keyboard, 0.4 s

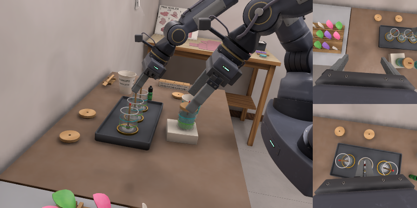R -28 332 904, -48 88 -5, -12 0 99, 5. L 115 232 613, -47 88 7, 15 0 99, 100. Base. Camera 462, 5 39 92, 99 -12 0

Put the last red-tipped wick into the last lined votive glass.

R> f23 x5
